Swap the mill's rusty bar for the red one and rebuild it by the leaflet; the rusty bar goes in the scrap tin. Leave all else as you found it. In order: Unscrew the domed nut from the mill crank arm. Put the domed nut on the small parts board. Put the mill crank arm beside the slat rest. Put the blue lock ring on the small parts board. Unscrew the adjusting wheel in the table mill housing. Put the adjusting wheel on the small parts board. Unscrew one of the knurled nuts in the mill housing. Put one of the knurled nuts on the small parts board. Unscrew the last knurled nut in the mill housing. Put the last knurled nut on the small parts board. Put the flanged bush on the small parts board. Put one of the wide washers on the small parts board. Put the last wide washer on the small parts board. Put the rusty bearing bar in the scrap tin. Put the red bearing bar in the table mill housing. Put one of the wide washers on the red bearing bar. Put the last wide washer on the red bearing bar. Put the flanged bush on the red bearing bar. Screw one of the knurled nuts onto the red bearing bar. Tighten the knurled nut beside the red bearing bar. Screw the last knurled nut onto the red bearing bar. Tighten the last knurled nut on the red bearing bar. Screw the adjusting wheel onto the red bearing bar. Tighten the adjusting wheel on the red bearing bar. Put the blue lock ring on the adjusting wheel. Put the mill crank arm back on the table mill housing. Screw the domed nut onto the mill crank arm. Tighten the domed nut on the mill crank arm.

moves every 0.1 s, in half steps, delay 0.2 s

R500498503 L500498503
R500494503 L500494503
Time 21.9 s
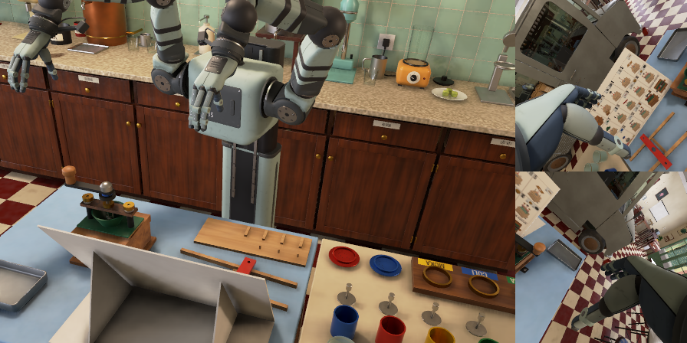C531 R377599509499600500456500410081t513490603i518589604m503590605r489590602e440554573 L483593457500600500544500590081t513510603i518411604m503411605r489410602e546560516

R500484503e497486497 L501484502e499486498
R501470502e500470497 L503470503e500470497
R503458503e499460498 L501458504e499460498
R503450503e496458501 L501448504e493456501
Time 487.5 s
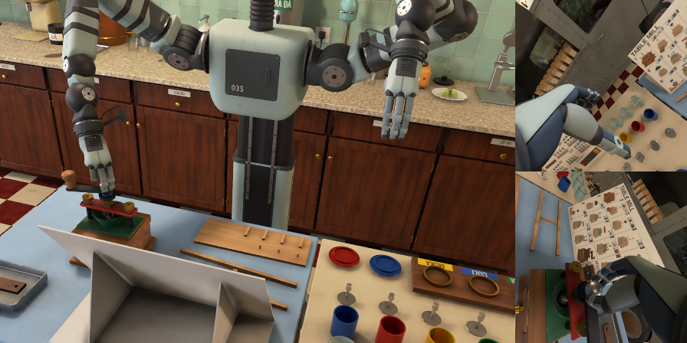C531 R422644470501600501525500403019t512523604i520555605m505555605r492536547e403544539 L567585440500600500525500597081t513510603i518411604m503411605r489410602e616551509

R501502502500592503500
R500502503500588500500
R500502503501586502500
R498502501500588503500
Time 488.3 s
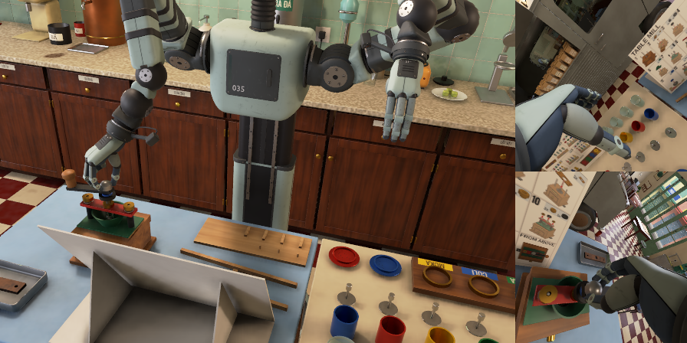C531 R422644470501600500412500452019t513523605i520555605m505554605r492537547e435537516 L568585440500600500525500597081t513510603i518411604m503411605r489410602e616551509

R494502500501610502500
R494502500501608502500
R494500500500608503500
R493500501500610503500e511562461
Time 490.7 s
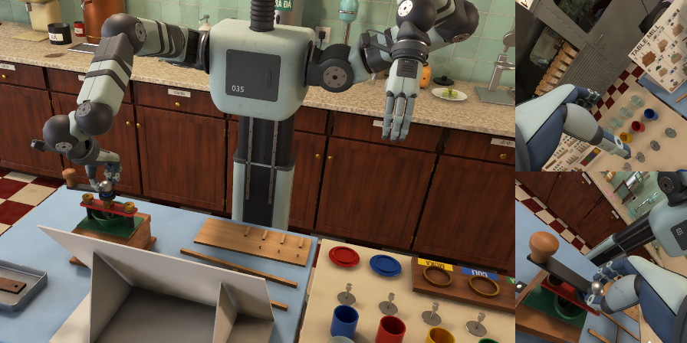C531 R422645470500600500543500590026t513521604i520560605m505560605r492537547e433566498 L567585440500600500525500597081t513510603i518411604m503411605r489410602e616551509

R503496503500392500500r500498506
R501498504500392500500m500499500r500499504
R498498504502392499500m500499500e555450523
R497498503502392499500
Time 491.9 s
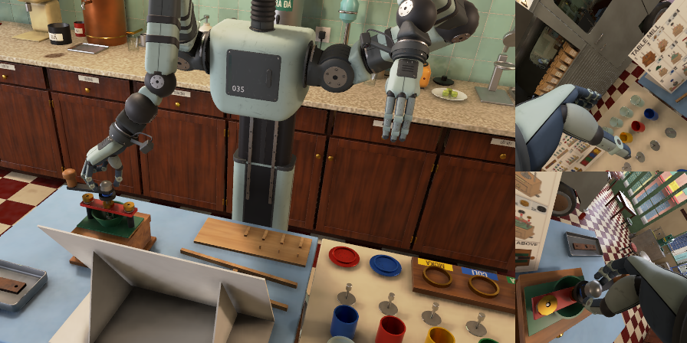C531 R422645470500600501409500458034t513516604i520563605m505562605r492534555e455537512 L567585440500600500525500597081t513510603i518411604m503411605r489410602e616551509

R498498501499408498500
R498500501499412498500
R498500501499412498500
R498498501499412498500
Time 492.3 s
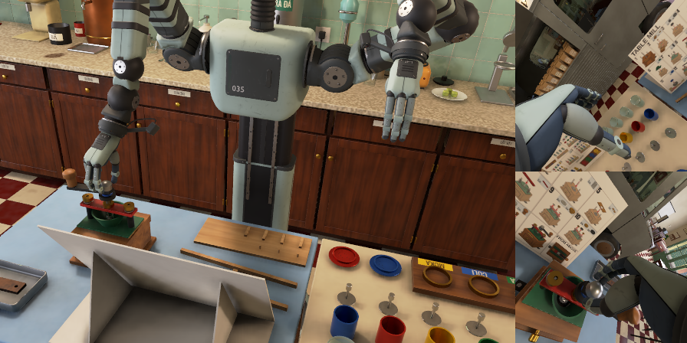C531 R423645470500600501461501408034t513516604i520563605m505562605r492534555e436533521 L567585440500600500525500597081t513510603i518411604m503411605r489410602e616551509

R498498501499404498500
R500500500499394498500
R498500501499390498500
R498500501499390498500
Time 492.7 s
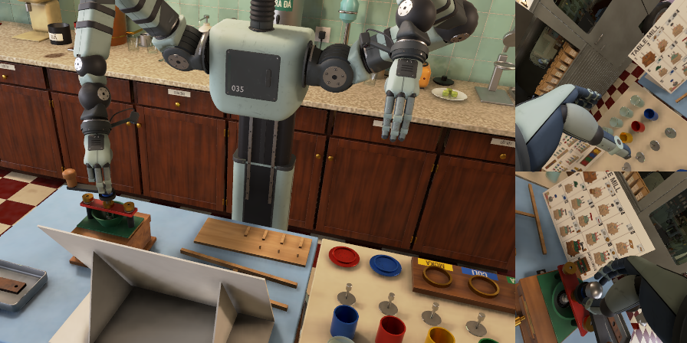C531 R422644470500600501529500404034t513516604i520563605m505562605r492534555e416537531 L567585440500600500525500597081t513510603i518411604m503411605r489410602e616551509

R500500503499390498500
R500500503500390500500
R501498504500390500500
R501498504500390500500
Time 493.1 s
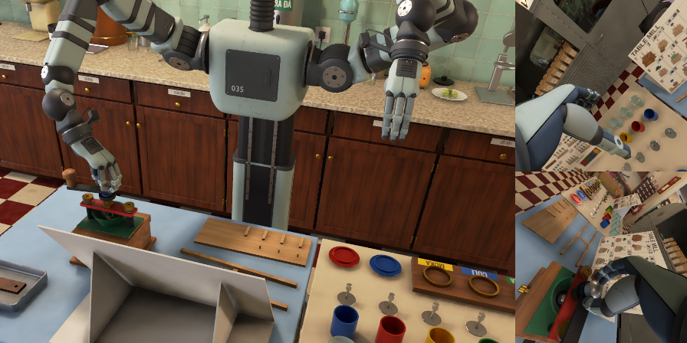C531 R422645470500600500590500457034t513516604i520563605m505562605r492534555e410546526 L567585440500600500525500597081t513510603i518411604m503411605r489410602e616551509

R501500504500392500500
R501500504500392500500
R500498503500392500500
R500498503502392499500
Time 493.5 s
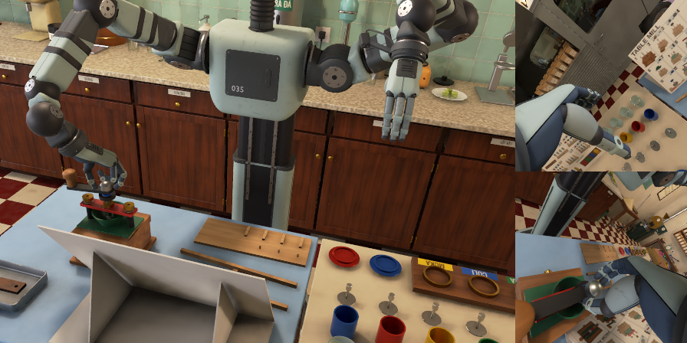C531 R422645470500600500593500538034t513516604i520563605m505562605r492534555e415555513 L567585440500600500525500597081t513510603i518411604m503411605r489410602e616551509

R500498503502392499500
R501498504500400500500
R501498504500438500500
R501498504500478500500
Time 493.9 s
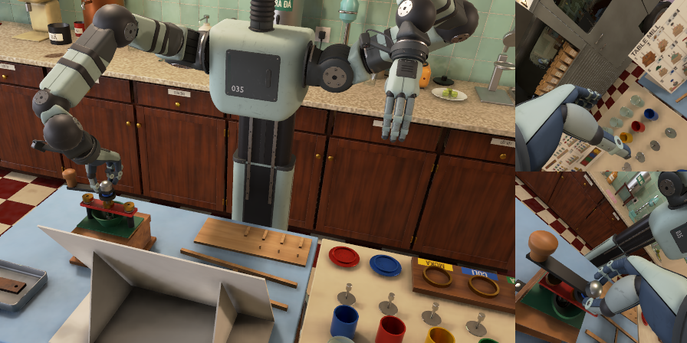C531 R422644470500600500535500594034t513516604i520563605m505562605r492534555e428562501 L567585440500600500525500597081t513510603i518411604m503411605r489410602e616551509

hold
hold
hold
hold
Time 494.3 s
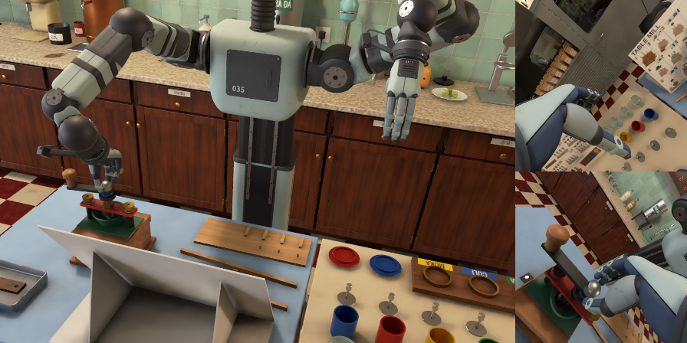C531 R423644470500600500517500599034t513516604i520563605m505562605r492534555e437563498 L568585440500600500525500597081t513510603i518411604m503411605r489410602e616551509

Rt499503500i500496500m500496500
Rt499504500i500495500m500495500
Rt500504500i500495500m500495500
Rt500504500i500495500m500495500
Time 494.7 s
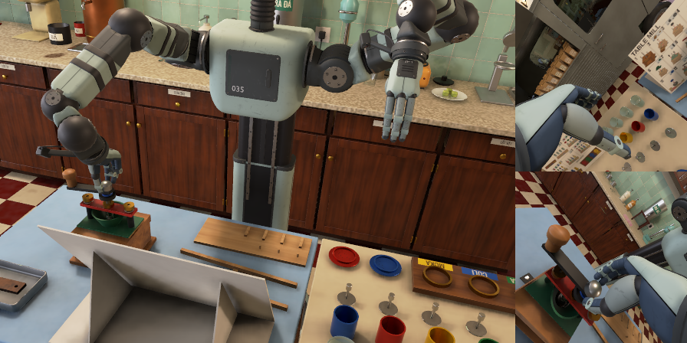C531 R423644470500600500517500598029t513518604i520560605m505559605r492534555e437563498 L568585439500600500525500597081t513510603i518411604m503411605r489410602e616551509

Rt500504500i500495500m500495500
Ri500494500m500499500
Rt500499500i500499499m500499499
Rt501507498i499496498m500495498r500500499
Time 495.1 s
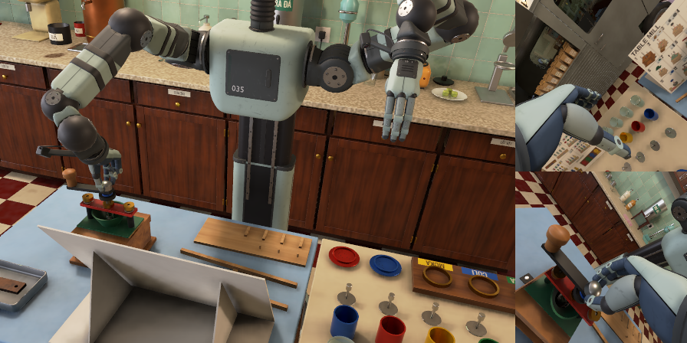C531 R422644470500600500518500598023t513521604i520556606m505556605r492534555e437563498 L567585440500600500525500597081t513510603i518411604m503411605r489410602e616551509

Rt501514496i499493498m500492497r500500497
hold
R500500503500524500500
R500500503500568500500i499493498m500492497r500500498
R498500504498600501500t501514496i498492497r500500498
R498500504498610501500t501515496m499491497r500500498
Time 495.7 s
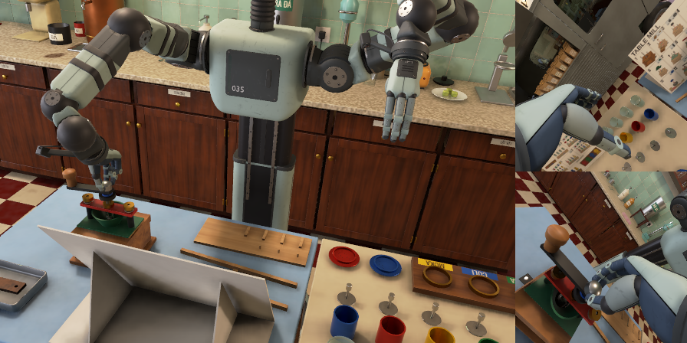C531 R423644470500600500532500595020t513523604i521555605m505555605r492534553e429562501 L568585439500600500525500597081t513510603i518411604m503411605r489410602e616551509

R500500503500610500500t502515496r500500498
R501500502500610500500t503517495i499492498m499490497r500500498
R501500502500610500500t503518494m500490496r500500498
R501500502500610500500r500501498
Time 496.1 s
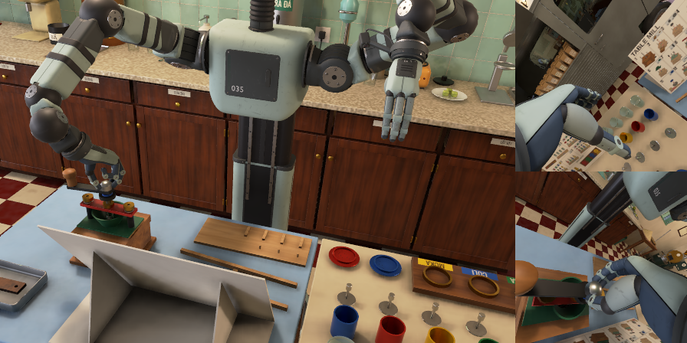C531 R422644470500600500586500551019t512523604i520554605m505555605r492534550e418558509 L567585440500600500525500597081t513510603i518411604m503411605r489410602e616551509

R501500502500608500500
R501500502498608501500
R501500502500610503500
R503500503501610502500m499492497r500501499e506462543
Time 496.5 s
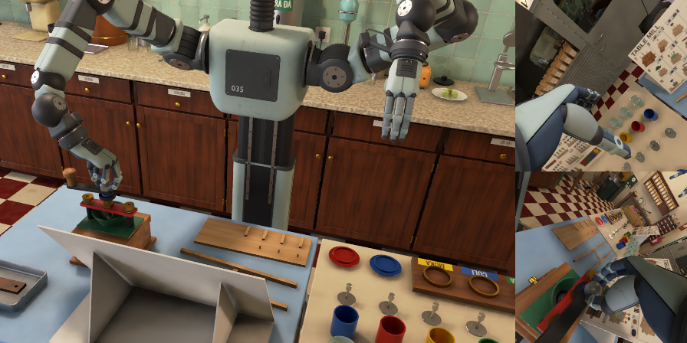C531 R422644470500600500595500470019t513523604i520554605m505554605r492534548e412548522 L567585440500600500525500597081t513510603i518411604m503411605r489410602e616551509

R503500503500610500500
R501500502500610500500
R501500502501604502500
R503500503501594502500e560476471
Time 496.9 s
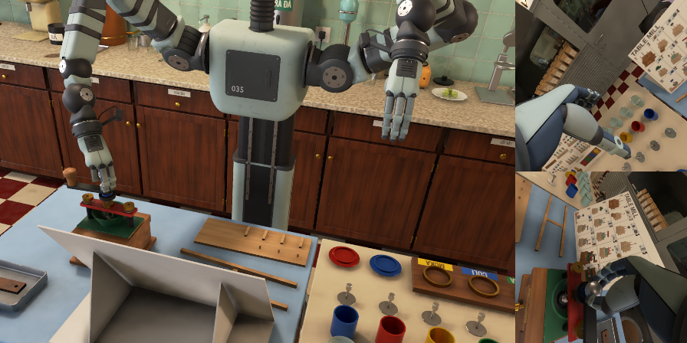C531 R422644470500600500542500409018t512523604i520553605m505555605r492535547e413540531 L567585440500600500525500597081t513510603i518411604m503411605r489410602e616551509

R503500503501588502500e560486466
R500500503501586502500
R500498503501586502500
R500498503501590502500i498491497m500490496r500501500
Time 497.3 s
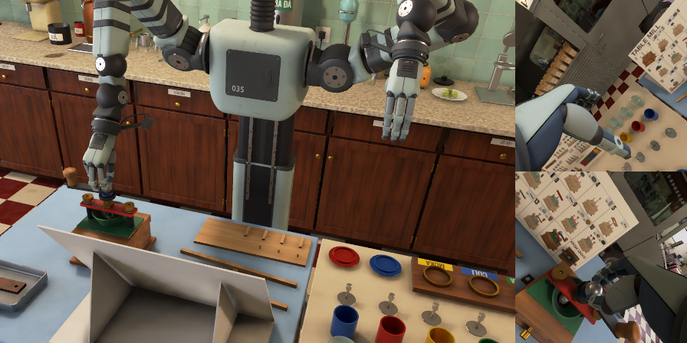C531 R422644470501600500462500407019t512523604i520554605m504555605r492536547e430533524 L567585439500600500525500597081t513510603i518411604m503411605r489410602e616551509

R498500501501600502500
R498498501501608502500e571532454
R498498501500610503500
R496498501498610501500
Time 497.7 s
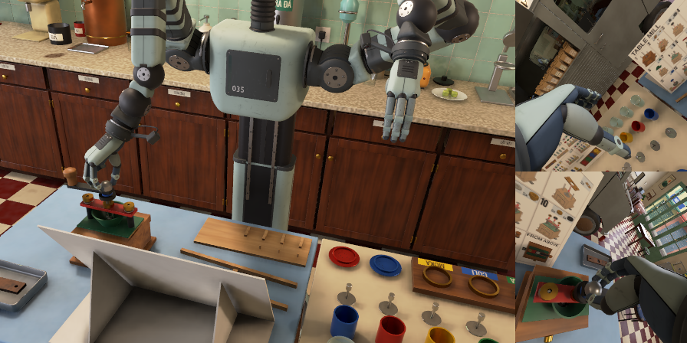C531 R422645470500600500416500446018t512523604i520554605m504555605r492536547e447535515 L568586439500600500525500597081t513510603i518411604m503411605r489410602e616551509

R496498501500610500500
R496498501500612500500
R496498501500612503500
R496498501498610501500
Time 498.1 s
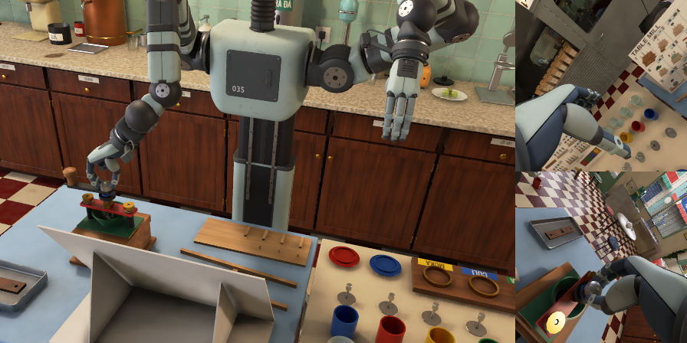C531 R423645470500600500407500535019t512523604i520554605m504554605r492536547e453547504 L568585440500600500525500597081t513510603i518411604m503411605r489410602e616551509

R496498501498610501500
R497498503500610500500
R497498503500610500500
R496498501497610500500
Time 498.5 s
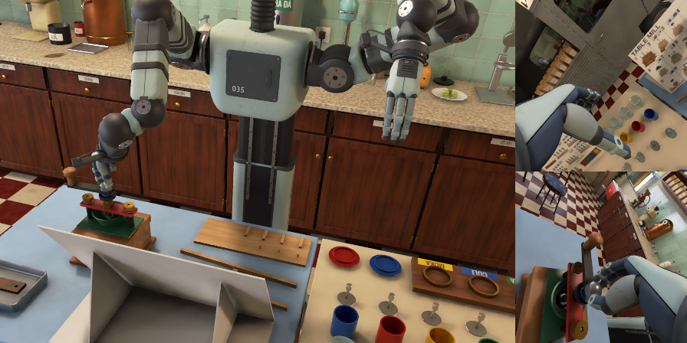C531 R423645470499600500464499593018t512523604i520554605m504555605r492536547e447560497 L567585440500600500525500597081t513510603i518411604m503411605r489410602e616551509

R497498503497608500500e422524508
R497500503498588501500e421506519
R497498503500544500500
R497498503499512498500
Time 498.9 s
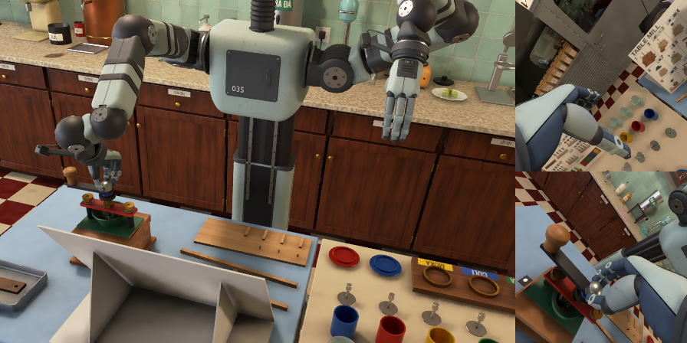C531 R423645470500600500543500590018t513524604i520554605m504555605r492536547e432566498 L567585440500600500525500597081t513510603i518411604m503411605r489410602e616551509

hold
hold
R497498503498496501500t502510497i499495498m500494498
R497498503498494501500t500501500i500499500m500499500
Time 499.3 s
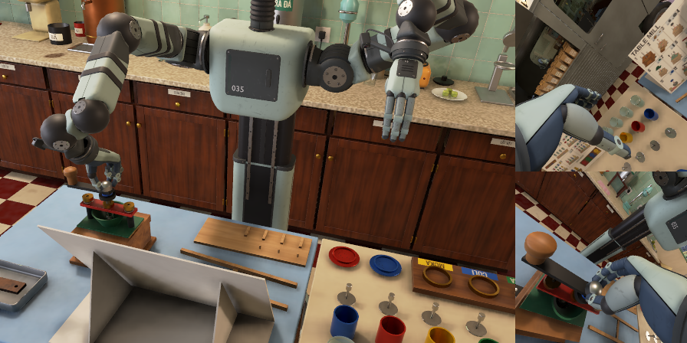C531 R423645470500600501554499584018t513524604i520554605m504555605r492536547e430566499 L568585440500600500525500597081t513510603i518411604m503411605r489410602e616551509

R497498503498494501500t500499500i500501500m500501500
R497498503500494500500
Rt500499500i500501500m500501500
R500500503499488498500
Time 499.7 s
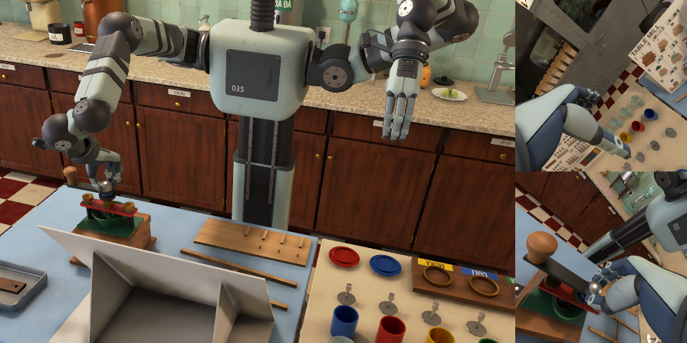C531 R423644470500600500551500586021t513522604i520556605m504556606r492536547e431565499 L567585440500600500525500597081t513510603i518411604m503411605r489410602e616551509

R498500504499450498500t500495500i500504500m500504500
R498498504500412500500t500495500i499506499m500506499r500498504
R501498502500396500500i499505500m501505499r500499504
R501498502499392498500m501502500r500499504
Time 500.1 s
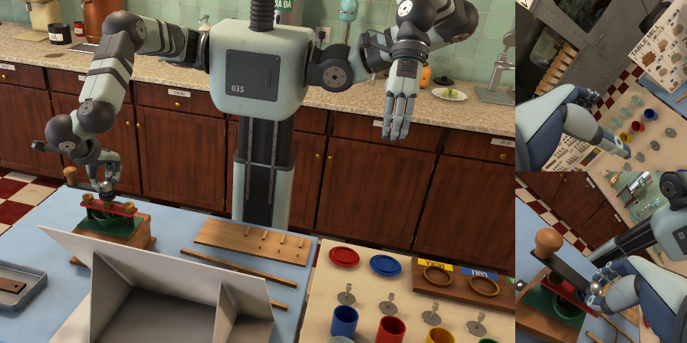C531 R422645470500600500535500594024t512521604i520557605m504558606r492536547e436564498 L567585440500600500525500597081t513510603i518411604m503411605r489410602e616551509

R498498504499390498500r500499505
R497498505500392500500
R498500504500392500500r500499504
R500500503500392497500
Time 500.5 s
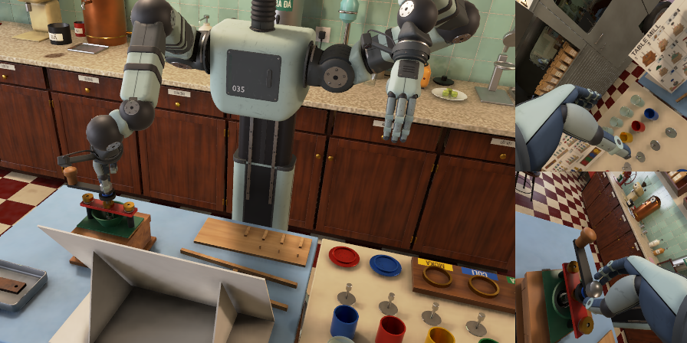C531 R423645470500600500456500590033t512517604i520562605m505563605r492535552e451555499 L568586439500600500525500597081t513510603i518411604m503411605r489410602e616551509

R500498503499392498500e518454535
R500498503499392498500
R500500503499392498500
R498500501499392498500
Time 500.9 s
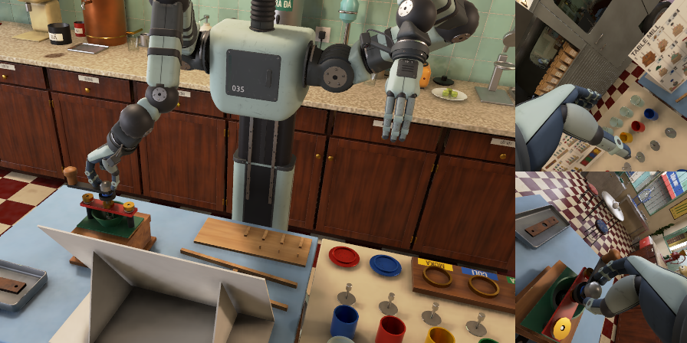C531 R422645470500600500404500529033t512517604i520562605m505563605r492534556e458544506 L567585440500600500525500597081t513510603i518411604m503411605r489410602e616551509

R498500501499392498500
R500500503499394498500
R500498503499402498500
R498498501497408500500
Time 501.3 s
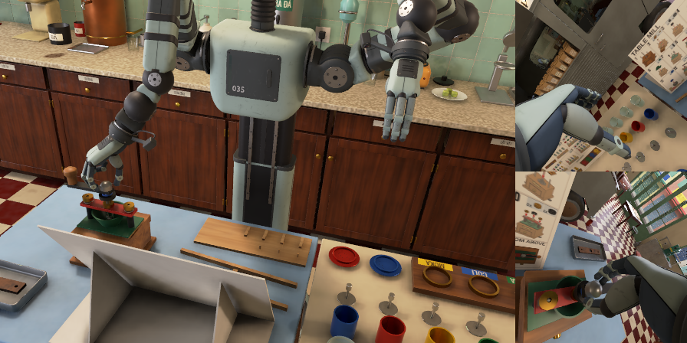C531 R423645470500600501414501449033t512517604i520562605m505562605r492534556e453535514 L568585440500600500525500597081t513510603i518411604m503411605r489410602e616551509

R497500500497412500500
R497500503499412498500
R498498501499410498500
R500500500499402498500
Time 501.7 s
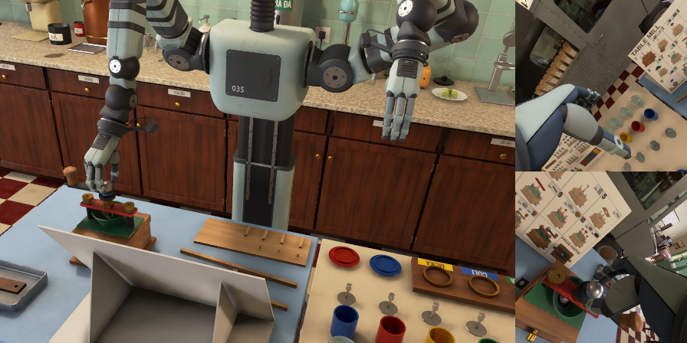C531 R423645470500600500468500405033t512517604i520562605m505562605r492534556e431533524 L567585440500600500525500597081t513510603i518411604m503411605r489410602e616551509

R498500501500394500500
R498500501500390500500
R498500501499390498500
R498500501499390498500
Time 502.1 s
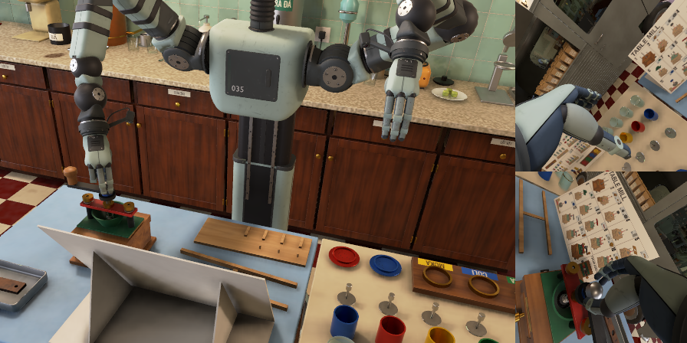C531 R422645470500600500539500408033t512517604i520562605m505562605r492534556e414539531 L567585440500600500525500597081t513510603i518411604m503411605r489410602e616551509

R500500503500390500500
R501500504500390500500
R501498504500392500500
R500498506502392499500
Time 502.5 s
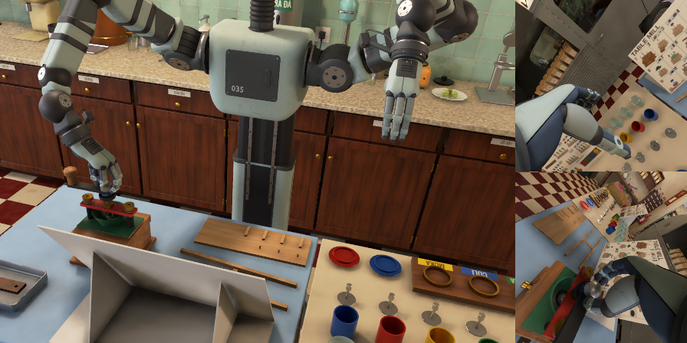C531 R422645470500600500594500467033t512517604i520562605m505562605r492534556e412548522 L567585440500600500525500597081t513510603i518411604m503411605r489410602e616551509

R501500504502392499500
R500500503500392500500
R500498503500392500500
R500498503500392500500
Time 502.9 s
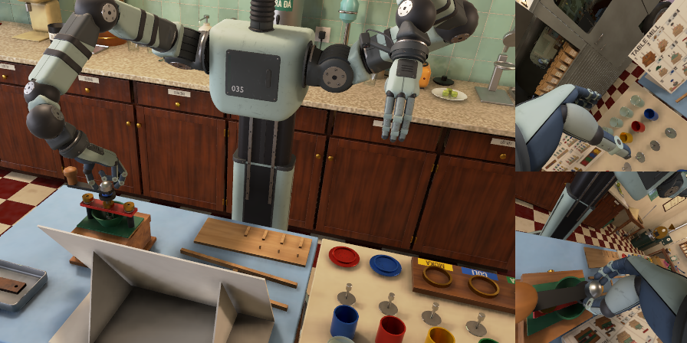C531 R422645470500600500588500547033t512517604i520562605m505562605r492534556e417558510 L567585440500600500525500597081t513510603i518411604m503411605r489410602e616551509

R500498503500398500500
R501498504500438500500
R501498504500480500500
hold
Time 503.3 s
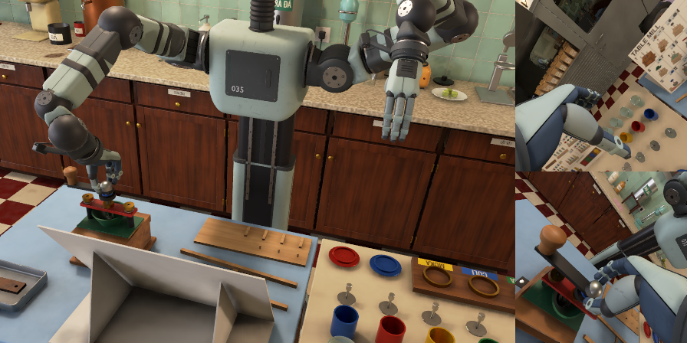C531 R422645470500600500526500596033t512517604i520562605m505562605r492534556e434563499 L567585440500600500525500597081t513510603i518411604m503411605r489410602e616551509

hold
hold
R500500503500500500500
Rt500502501i500496500m500496500
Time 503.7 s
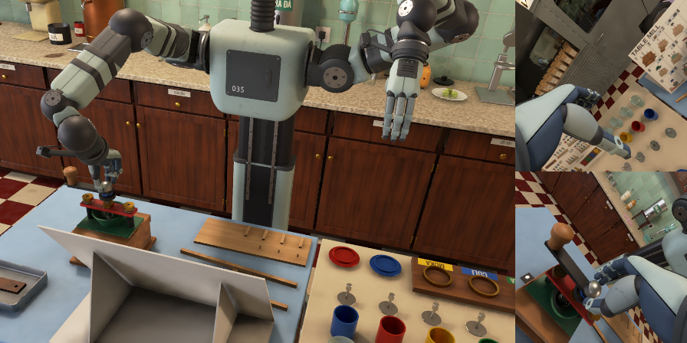C531 R422645470500600500518500598033t512517604i520562605m505562605r492534556e437563498 L567585440500600500525500597081t513510603i518411604m503411605r489410602e616551509

Rt500504501i500495500m500495500
Ri500495500m500495500
Rt500505500i500495500m500495500
Rt500506500i500495500m500495500
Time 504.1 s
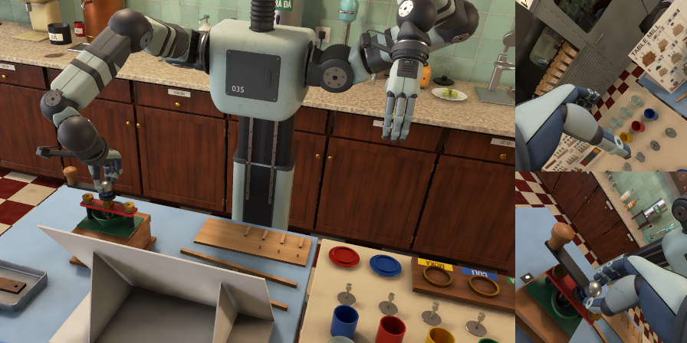C531 R422645470500600500517500598029t512518605i520560605m505560605r492534556e437563498 L568585439500600500525500597081t513510603i518411604m503411605r489410602e616551509

Ri500499500m500495500
Rt500501499i500498499m500499499
Rt501509498i500495499m500496498r500500499
Rt502516495i499491498m500492497r500500497
